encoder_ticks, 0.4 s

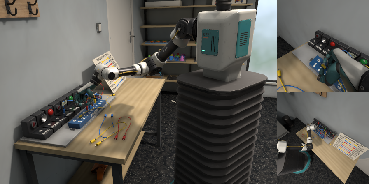R joints 3 47 94 41 -51 47, 501 -469 833, 22 36 -91, 84 -55 -1, 11, tips 18 28 106, 18 66 108, 6 44 74, -10 40 66, -22 39 59. Torso joints 336. Base. Camera 893 606 1307, -54 -77 -34, -81 58 -3
2087,2581,3122,2513,1463,2581,11,18,28,106,18,66,108,6,44,74,-10,40,66,-22,39,59,336,0,0,2048

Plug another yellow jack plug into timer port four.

2076,2564,3116,2363,1450,2774,11,18,28,106,18,66,107,6,44,75,-10,41,65,-21,39,59,336,0,0,2048
